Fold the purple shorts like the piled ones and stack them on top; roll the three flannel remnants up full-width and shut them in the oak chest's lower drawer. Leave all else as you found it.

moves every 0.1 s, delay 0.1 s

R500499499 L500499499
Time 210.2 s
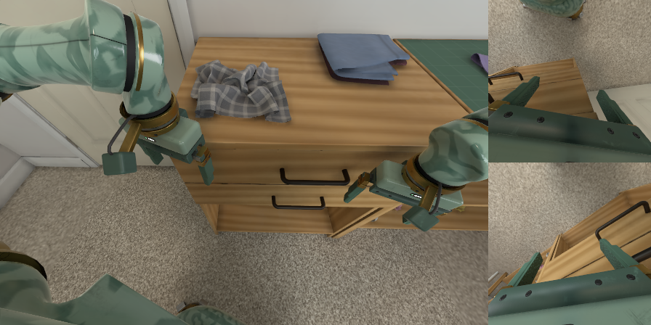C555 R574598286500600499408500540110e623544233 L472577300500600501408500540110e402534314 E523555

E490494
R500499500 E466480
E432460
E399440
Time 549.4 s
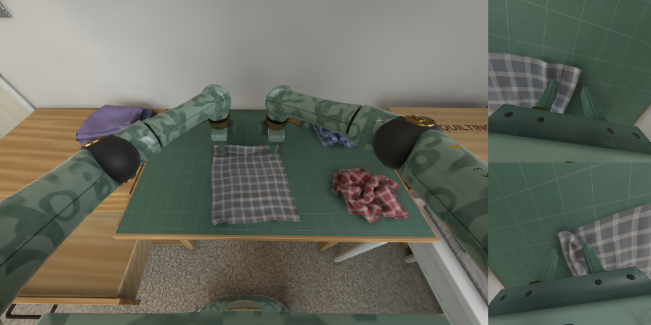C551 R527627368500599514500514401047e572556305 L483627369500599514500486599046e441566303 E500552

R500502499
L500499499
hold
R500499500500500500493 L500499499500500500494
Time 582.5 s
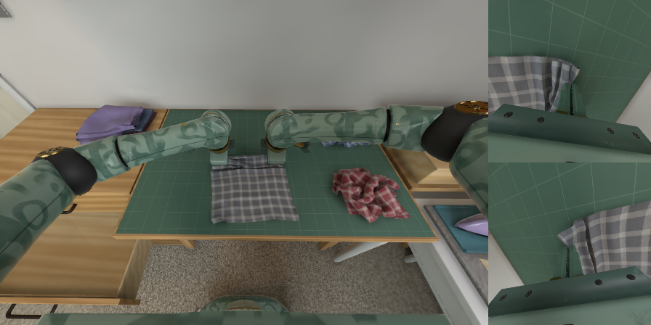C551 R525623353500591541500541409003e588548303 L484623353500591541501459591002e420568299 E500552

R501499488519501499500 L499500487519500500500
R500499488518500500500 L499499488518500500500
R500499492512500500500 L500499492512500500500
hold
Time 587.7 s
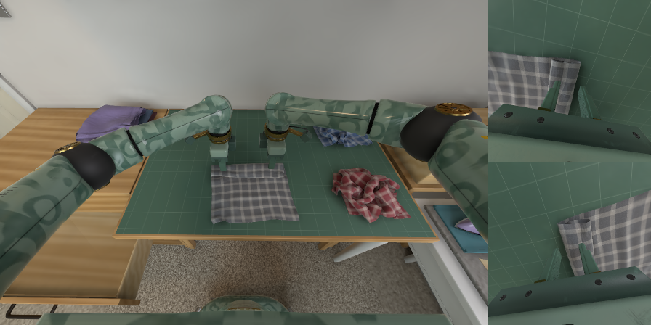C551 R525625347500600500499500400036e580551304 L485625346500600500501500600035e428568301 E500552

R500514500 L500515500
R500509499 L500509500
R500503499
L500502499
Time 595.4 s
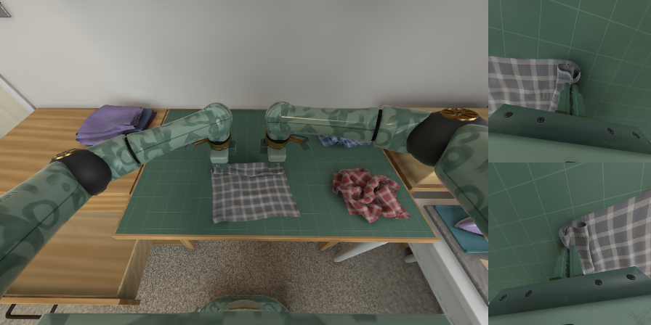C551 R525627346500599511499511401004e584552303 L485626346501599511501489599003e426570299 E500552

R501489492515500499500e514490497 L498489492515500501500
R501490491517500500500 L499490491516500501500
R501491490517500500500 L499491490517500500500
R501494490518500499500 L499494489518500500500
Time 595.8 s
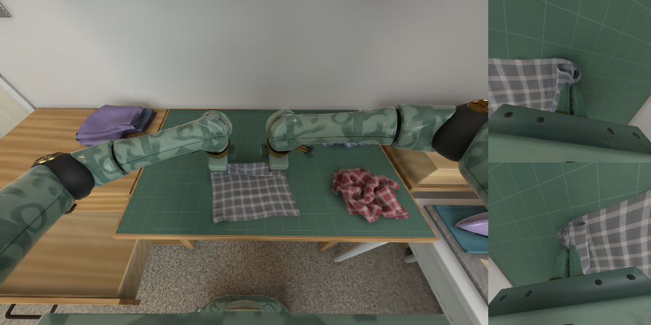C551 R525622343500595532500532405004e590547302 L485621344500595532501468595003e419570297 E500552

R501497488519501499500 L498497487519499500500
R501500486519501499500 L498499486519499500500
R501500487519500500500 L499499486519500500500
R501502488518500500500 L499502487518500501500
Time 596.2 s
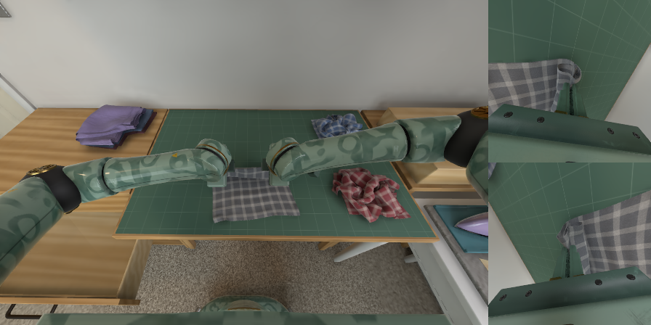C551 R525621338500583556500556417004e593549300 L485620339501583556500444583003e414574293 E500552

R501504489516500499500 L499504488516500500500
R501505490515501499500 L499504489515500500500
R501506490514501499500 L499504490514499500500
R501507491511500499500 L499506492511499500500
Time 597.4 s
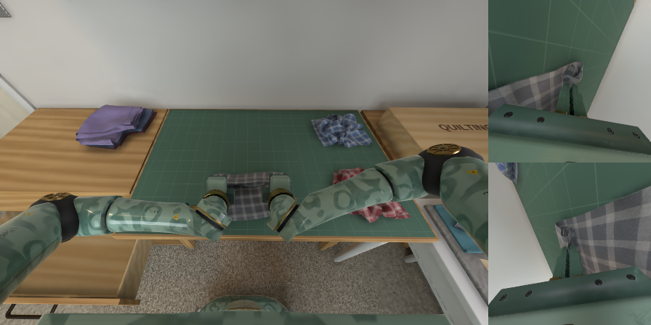C551 R525626330500559581499581441004e591565297 L485626331501559581501419559003e412585284 E500552

R501500500500500499510 L500500500501499500510
R500499499500500499509 L500499499500499500509e501498502
R500497496499500500500 L500497496499500500500
R500495492498500500500e500497501 L501494492498500500500
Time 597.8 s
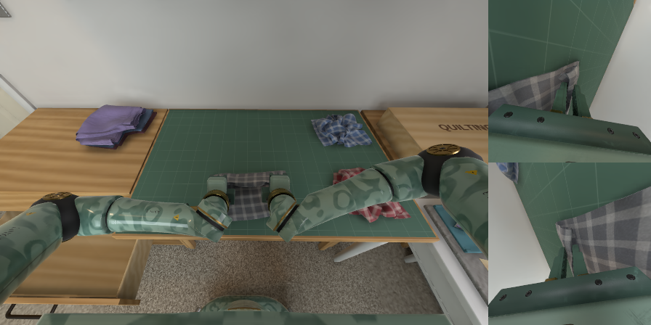C551 R525626330500559581500581441013e591565297 L485626331500559581500419559012e412585284 E500552

R500494490497500500500 L500493490498500500500
R499494490496500500503 L500493490497500500503
R500493495492501500500 L500493495492500500500
R500492500488500500504 L500492500487500500504
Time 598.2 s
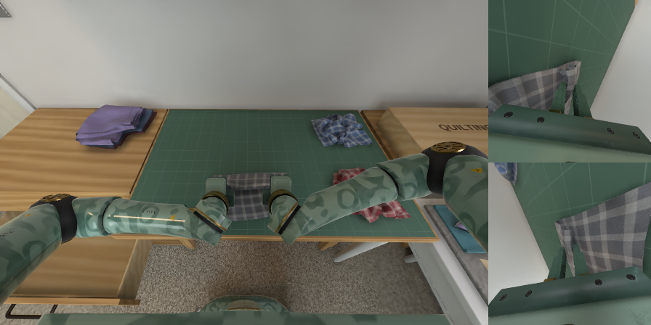C551 R525624326500563578500578437016e592564297 L485623327500563578500422563015e412586284 E500552

R500492503485500500500 L500492503485500500500
R500491503484500500503 L500492503484500500503
R500491502484500500500 L500491503484500500500
R500491502484500500505 L500491503484500501505
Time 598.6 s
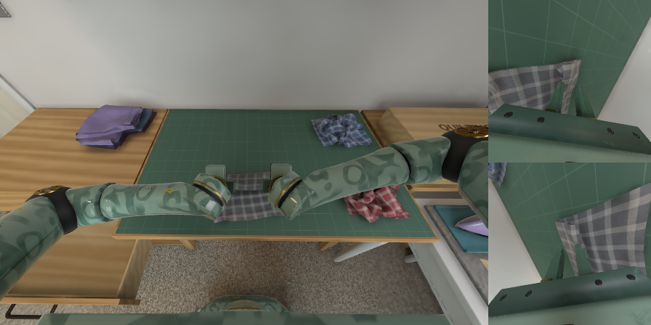C551 R525620327500578563500563422022e594556298 L485620328501578562500438578022e412583287 E500552

R499495505483500500500 L500494505484500501500
R499498507483500500505 L500498507484500500505
R500499508483500500500 L500500508483500500500
R500500508483500501505 L500500508483500500505
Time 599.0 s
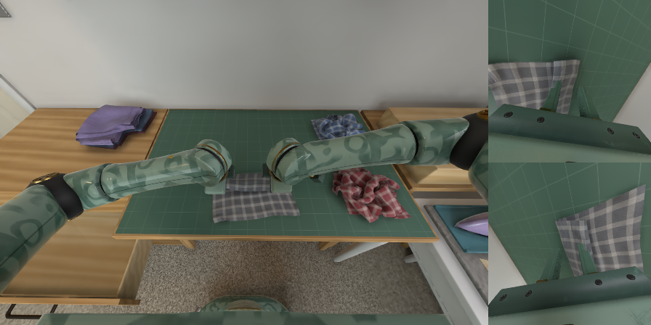C551 R525619330501591542500542409032e595550300 L485618330500591542501458591032e414578291 E500552

R500499509484500501500 L500499508483500500500
R500499508484500500505 L500499508484499500505
R500499508483500500500 L500499508484499500500
R500499507484500500500 L500499508485500500500
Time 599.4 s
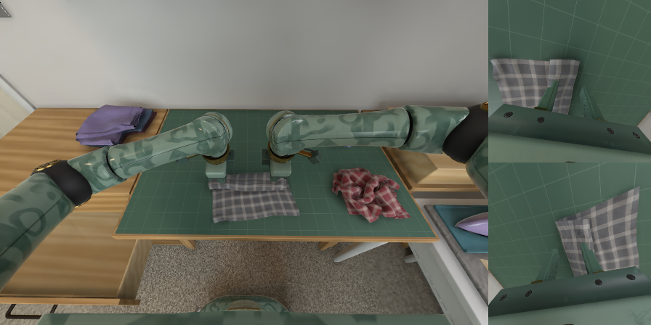C551 R525619333500598519500519402042e593547301 L485618334500598519500481598042e418573295 E500552

R500499504490500501500 L500499505490500500500
L500499501
R500499499500500500500
hold
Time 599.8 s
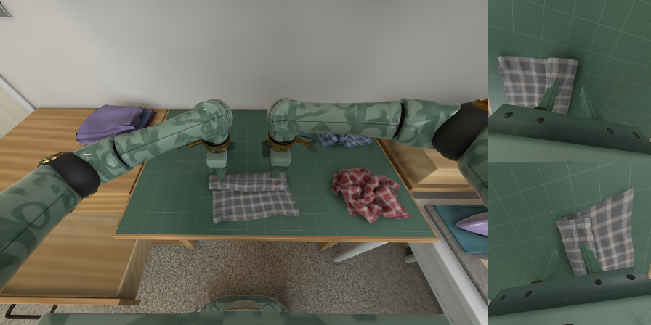C551 R525619335499600507499507400042e590547302 L485618335500600507500493600042e421570298 E500552

R500499499500501500500 L499500499500499500500
R504498496499505502500 L499498495499493498500
R508496493498510504500e512495496 L498496490498487496500
R509495491497513505500 L497495487497484494500
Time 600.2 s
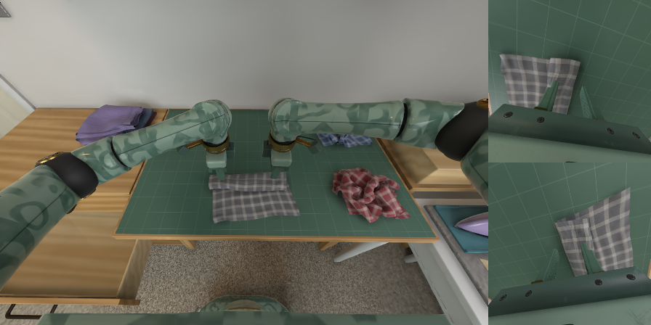C551 R526618334498600506495506400042e591547302 L485618334501600506494494600042e420570298 E500552

R509495491496514505500 L497496486497484494500
R509496490496514506500 L497496487496483494500
R510496490496513506500 L498495488496483495500
R510496491496513505500 L498495487497483495500
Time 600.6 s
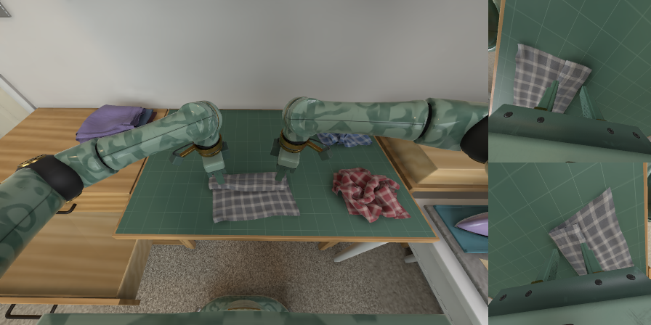C551 R530616330491600502475499403042e598545299 L483616329509600503469500595042e415570296 E500552

R509495491497513505500 L497495487497484494500
R508495491497513505500 L497496487496483494500
R509495491496513505500 L497496488496483494500
R510496491496514505500 L498495488497483495500
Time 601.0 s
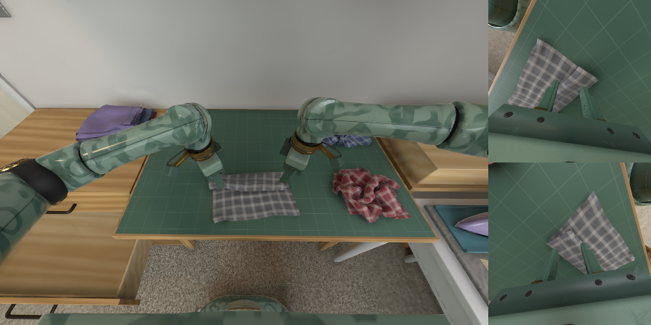C551 R534614327484599500457493410042e605544295 L482614324516599501447508585042e409569293 E500552

R509496491496514505500 L498495488497484495500
R509496491496513506500 L498495488497484494500
R508495492496513506500 L497496489496484494500
R506496492495514505500 L499497490495483494500
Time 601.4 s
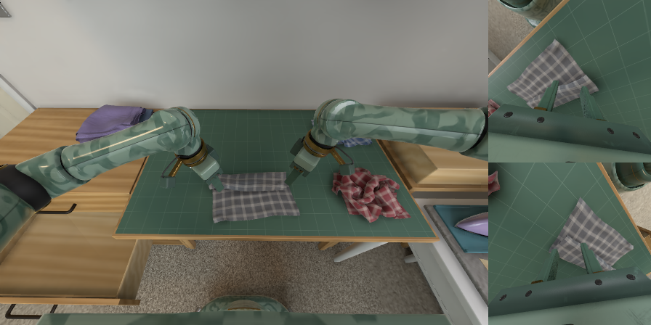C551 R537613323476597498441484421042e612544290 L481612319524597502430516569042e403569290 E500552

R503498493494515504500 L500498492494483495500e493504492
R501499493493516504500 L500499493493484495500
R500499494492517504500 L500499493493484495500
R500499493492517504500 L501499493493484495500
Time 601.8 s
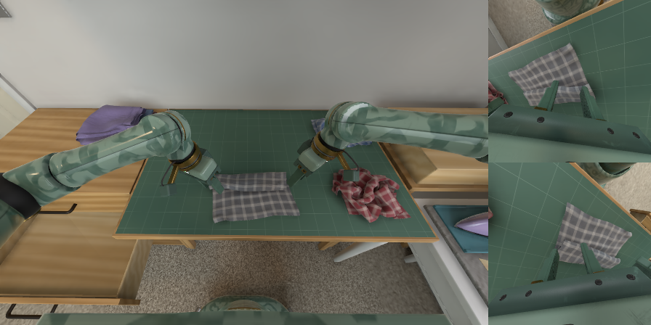C551 R539612321469595496426473438042e616544286 L481612316531595500417527549042e399571287 E500552

R500499493492516504500 L501499493493484495500
R501499493493516504500 L501499494493484495500
R501499494492516504500 L500498494493484494500
R500499494492516504500 L500499494494484494500
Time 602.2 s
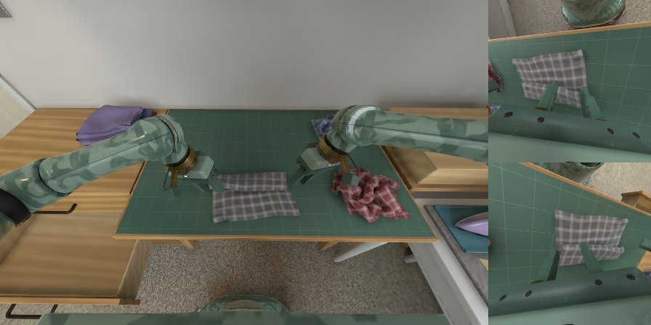C551 R539612318463592493416463461042e619545283 L481612313538593499410537524042e396571284 E500552

R500499494493516504500 L500499493494484495500
R500499494493516504500 L501499493493483495500
R501499494492516504500 L501498494493483495500
R501499494492516504500 L501499494493484495500
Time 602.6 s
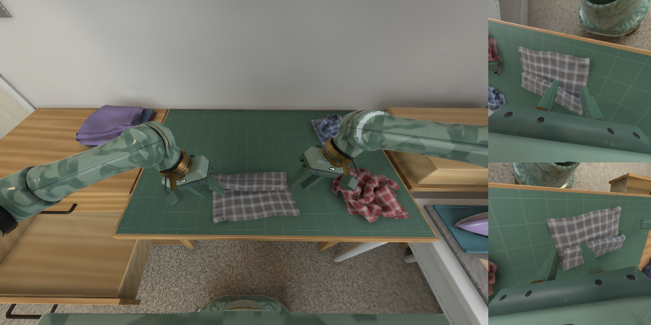C551 R539612316456589493412455486042e622545280 L481611311545589500411545498042e392572280 E500552

R501499494493517505500 L500499494493484495500
R501499494493517505500 L500499494493484494500
R500499494492516504500 L500498494493484494500
R499501495491515503500 L502501495492485495500
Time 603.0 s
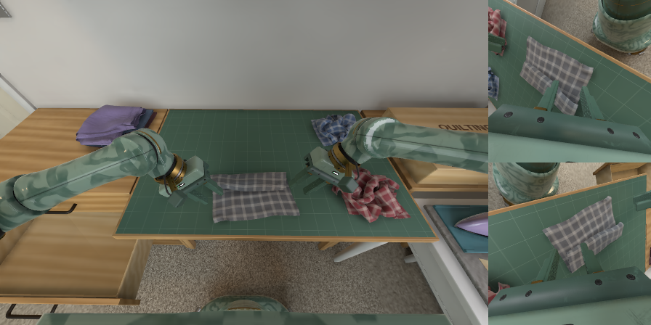C551 R539611313449586495415450513042e625546276 L481611309552586503418550473042e389573276 E500552

R499503495490514503497 L502503496490486496497
R498504495489513503500 L503505496489487496497
R498504495488513502500 L503505495489487496500
R497504495488513502500 L503504495489487496500
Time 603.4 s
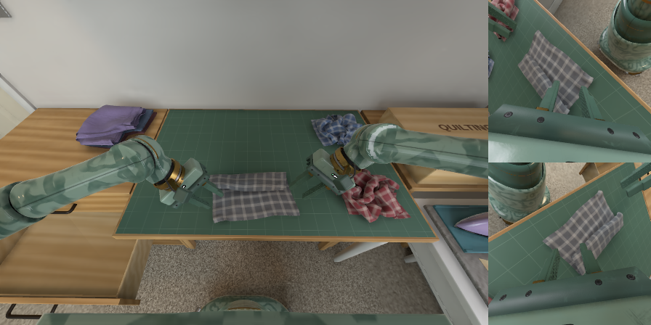C551 R539613311444583493422450538039e626547274 L483612307556583502429549450039e388574273 E500552

R498504496489513503500 L502504496489487496500e499507493
R498505496489513503500e501500499 L503504496489486496500
R498505496488513502500 L503504496489486495500
R498504496488513502500 L503504496489487495500
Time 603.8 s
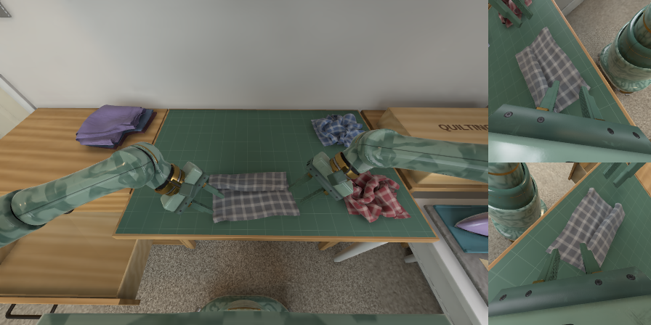C551 R538615310440579491433456560039e626547274 L484614305561579500444543429039e387577270 E500552

R498504495489514502500 L502505496489487496500
R498504495489514503500 L503504496489487496500
R498504496489513503500 L503504496490487496500
R498504497489513503500 L503504497490487496500
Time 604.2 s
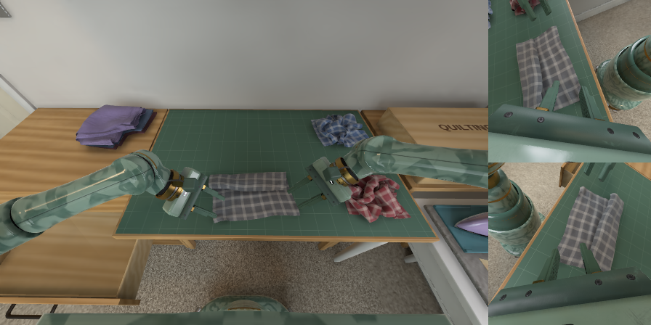C551 R537617308435575490448466579039e627548273 L485616304566575500462534414039e386578268 E500552

R498504496489513502500 L502504496489486496500
R498505496488513502500 L502504496489486496500
R498504496488513503500 L503504496489487495500
R498504496489514503500 L503504497489487495500
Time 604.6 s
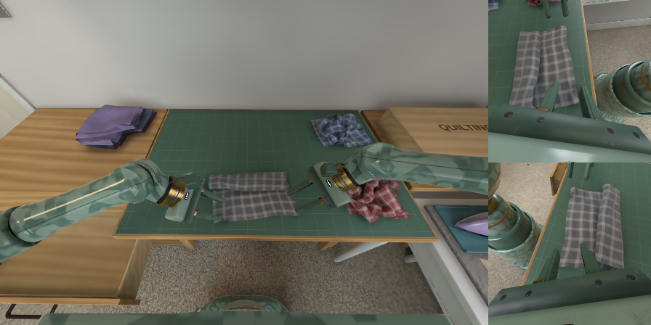C551 R536619306431572490466479592039e627549272 L486618302570572502482521404039e386580264 E500552

R498504496489514502500 L503504497489487496500
R498504496489513502500 L503504496489487496500
R498504497489512502500 L502504497490488496500
R499503498493508502500 L501502498494492497500
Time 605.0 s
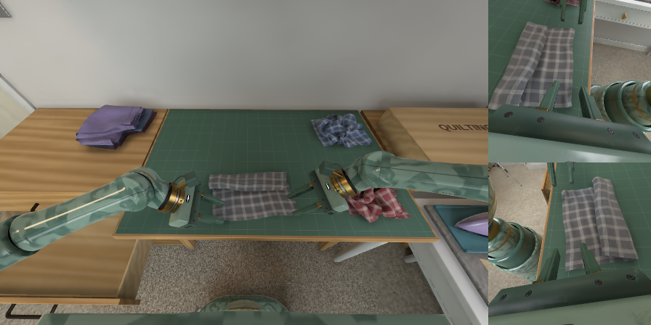C551 R535621305427568493485494599039e628551270 L487620301574568504501505400039e385582261 E500552

hold
L500500499500499500500
L500500500
hold
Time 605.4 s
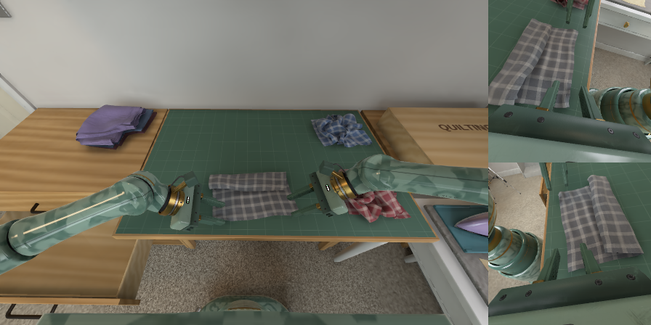C551 R535621305426567494490498599039e628551270 L487621301574567506507502400039e385582260 E500552

R500500499 L500500500
R500505500 L500505500
R501510500 L501510500
R501512501 L501513501
R501512501 L502512501
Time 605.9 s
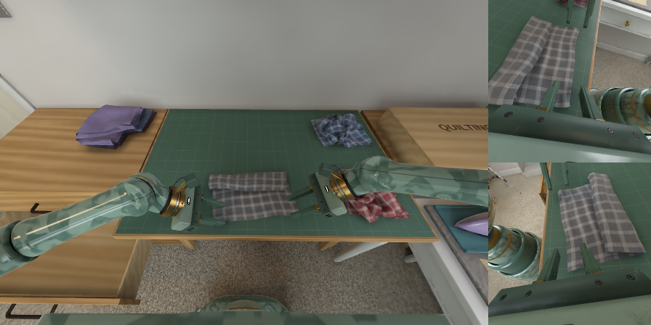C551 R535623305426567493490498599039e628552270 L487623301574567506507502400039e385583259 E500552

R501510501 L501510500
R501508501 L500508499
R500506500 L499506500
R500506499 L500505500
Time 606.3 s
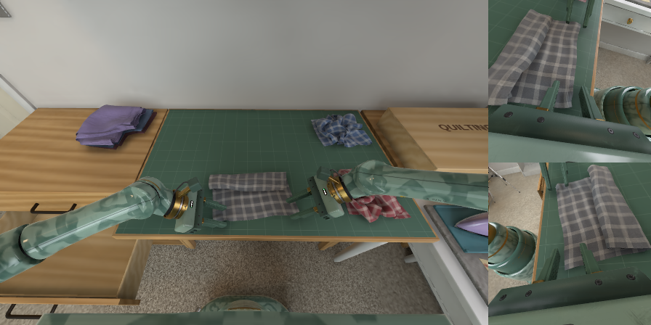C551 R535628305426567493490498599039e627555270 L488627301574567506507502400039e386585258 E500552

L500503500
hold
R500500500
hold
L500500500
R500501499 L500501500
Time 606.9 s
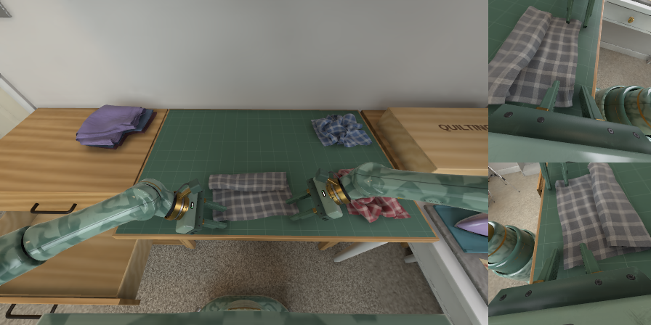C551 R535629305426567494490498599039e626556271 L488629301574567506507502400039e387586258 E500552

R500502500
L500502500
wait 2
R500502500500500499493 L500501500500500501493
hold
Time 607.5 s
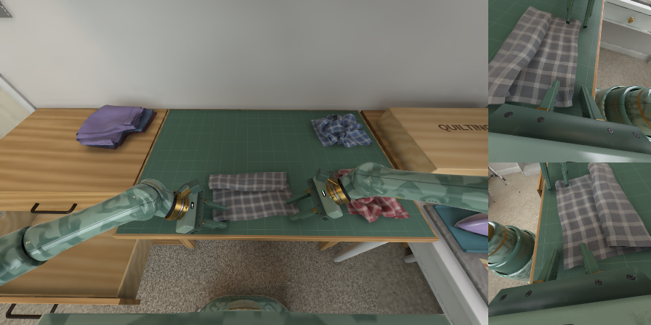C551 R535629305426566493490498599039e626556271 L488629301575566506507502400039e387586258 E500552

hold
hold
R500502499500500500492 L500501499499500500494
hold
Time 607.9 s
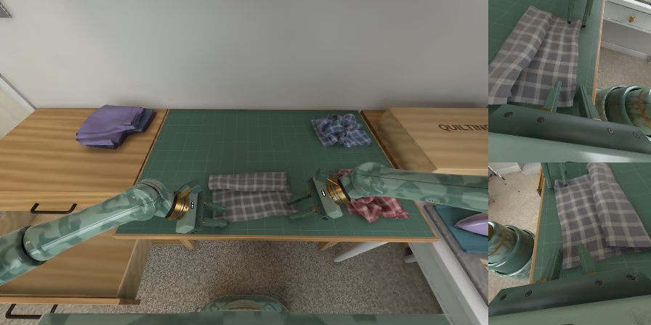C551 R535629305426567494490498599032e626556271 L488629302574567507507503400032e387586258 E500552

R500502498
hold
R500502498499500499494 L500502499500500500492
hold
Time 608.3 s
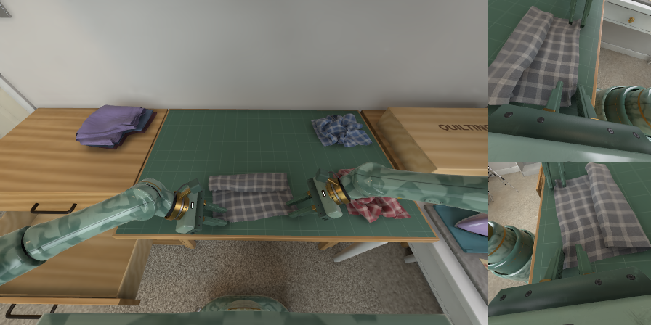C551 R535629306426567494490497599019e626556270 L488629302574566507507502400018e387586258 E500552

hold
L500502499499501501500
R500502498500500500494 L500502498499501501494
hold
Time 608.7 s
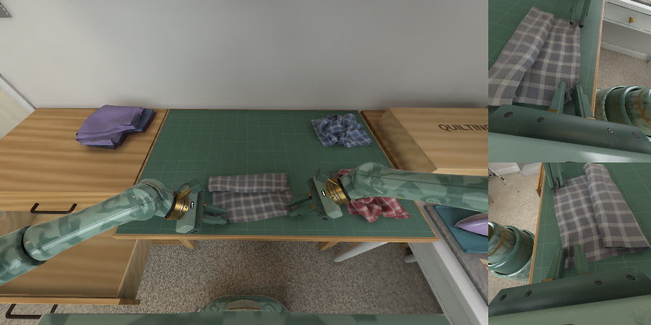C551 R535629306426567494490498599013e626556271 L488629302575566506506502400013e387586258 E500552

L500502498
R500502498499499499500
R500502498499499499495 L500502499499500500496
hold
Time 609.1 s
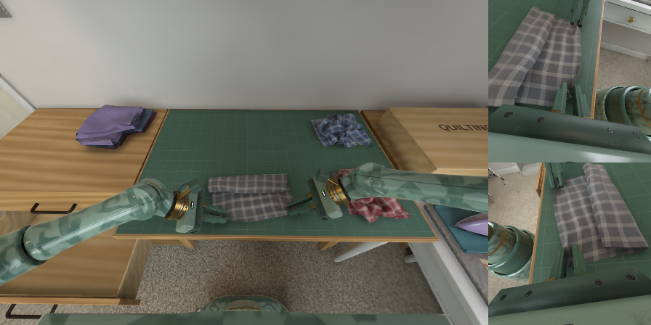C551 R535629306426567494490497599007e626556270 L488629302575566506506502400010e387586258 E500552

hold
R500502498499500500503
R500502498499500500495 L500502498500500501495
R500502499500500499500 L500502498500500501495
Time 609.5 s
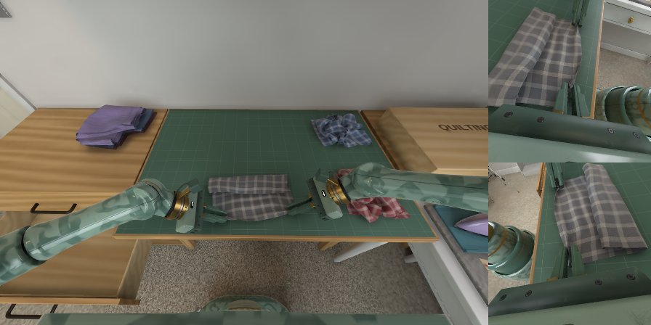C551 R535629305425566494490498599009e626556271 L488629302575566506506502400002e387586258 E500552

hold
hold
hold
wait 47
R500492499499500503500 L500492499499500498500
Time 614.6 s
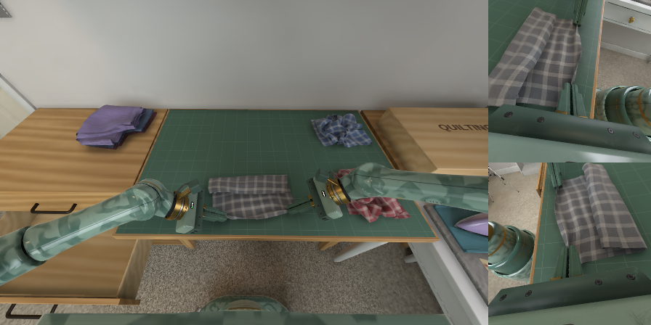C551 R535629305426567494490498599002e626556271 L488629302575566507507502400002e387586258 E500552

R501483499499500506500 L500482499500500495500
R501476500500500507500 L500476499501500493500
R500475499500500508500 L499475499500500492500
R496471500499501511500 L495472502500501489500
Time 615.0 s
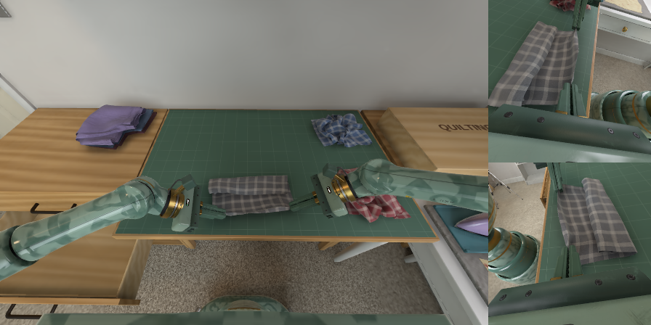C551 R536622305421561494490498600002e628555268 L488622301579561507507502400002e385584257 E500552

R492468500498502514500 L491468505500502486500
R490466500498503515500 L489466505500503485500
R490466499499503516500 L489466505500503484500
R491466499499503516500e504510486 L490466505500503484500
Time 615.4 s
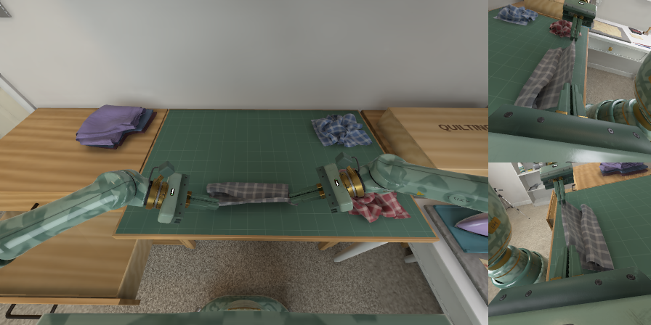C551 R532609305411545496494498600002e631555263 L484608303589545504504501400002e380579255 E500552

R491465500499503516500e503514485 L489466506500502484500
R491465500498503516500e501515487 L489465505500502484500
R492466500498503516500e500515488 L489465505499503484500
R495467500499502512500e500513489 L493466504499502488500
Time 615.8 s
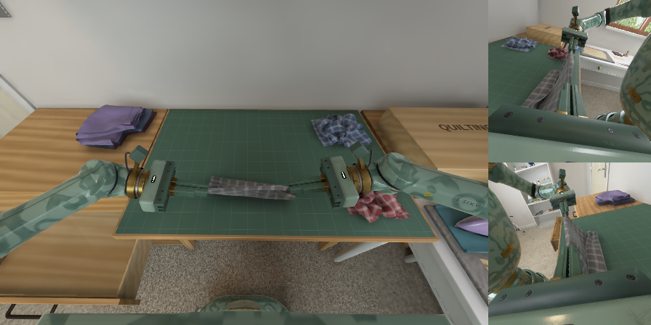C551 R529594305403523499499500600002e632559258 L480594305597523501501500400002e378578251 E500552

R499467501500501509500e500509491 L497467504500501491500
R501467502500500507500e500506493 L500467503500500493500
R501467502500500506500e499507495 L500467502500500494500
R500467503500500506500e498508496 L499467502500500494500
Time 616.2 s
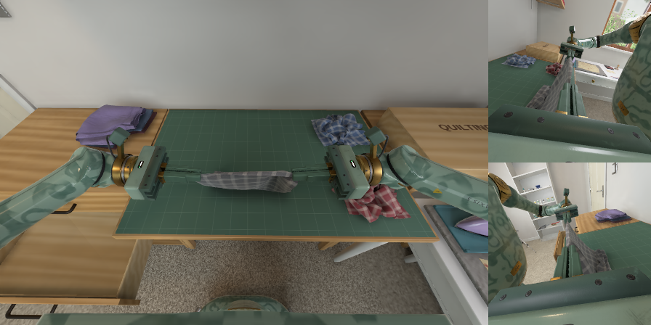C551 R528581306401511500500500600002e632563254 L479580307599511499499500400002e378577251 E500552

R500467502500500507500e498508497 L499467503500500493500e501501503
R500467502500500507500e497508499 L499467503500500493500e505507502
R500469502500500506500e497509500 L500470502500500494500e506508503
R501480501e497506500 L500480501e504504502
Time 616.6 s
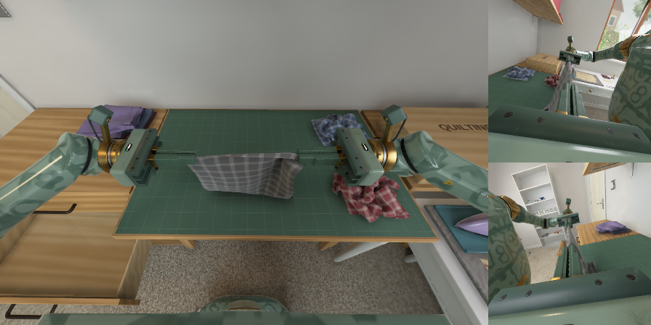C551 R528567307400502501501500600002e631566253 L478566308600502499499500400002e378577253 E500552

R501492500500500502500e499503499 Le501501501
hold
R500500500 L499500500
hold
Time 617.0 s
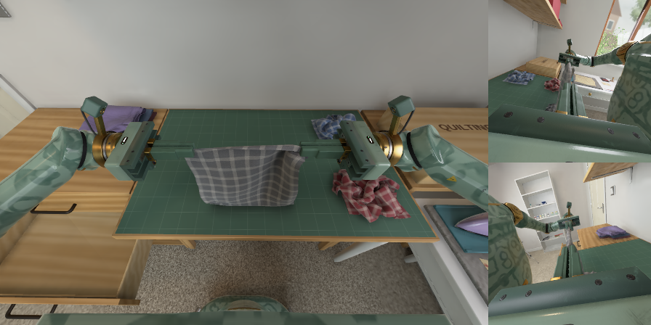C551 R528563308400500500500500600002e631568253 L479563308600500499499500400002e379578253 E500552

hold
hold
hold
hold
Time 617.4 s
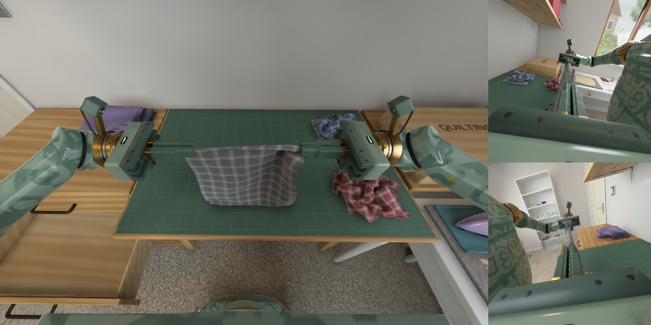C551 R528563308400500500500500600002e631568253 L478563308600500499499500400002e379578253 E500552

hold
hold
hold
hold
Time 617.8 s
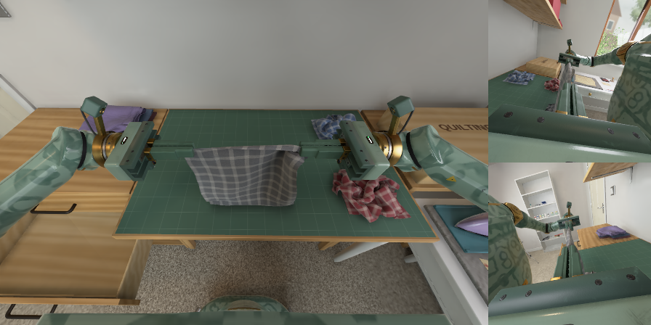C551 R528563308400500500500500600002e631568253 L478563308600500499499500400002e379578253 E500552

hold
hold
hold
R500498499515500500500e495513497 L500499499515500500500
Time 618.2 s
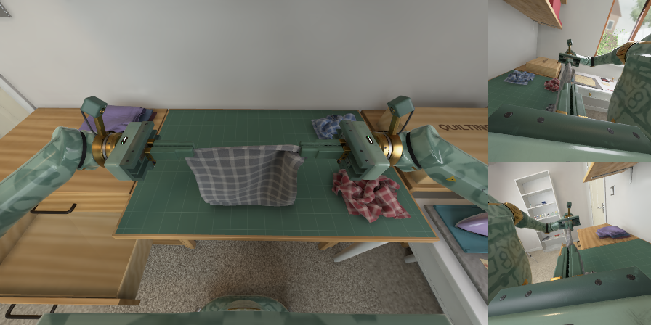C551 R528563308400500500500500600002e631568253 L478563308600500499499500400002e379578253 E500552

R500497499529500500500e488527495 L500497499529500500500
R500498499535500500500e482535494 L500497500536500500500
R501498500536500500500 L499497500536500500500
R501498500536500500500 L499497500536500500500
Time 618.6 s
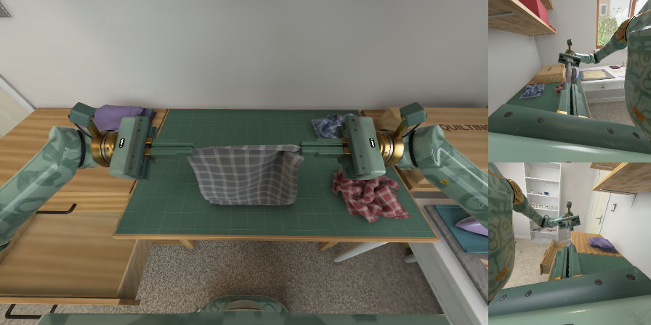C551 R528563308400500501501461592002e626577251 L478562308600500499499539408002e381582253 E500552

R500497500536500500500 L500497499536500500500
R500497499536500500500 L500497499536500500500
R500497499536500499500e485518499 L500497499536500500500
R500497499536499499500 L500497499536501500500
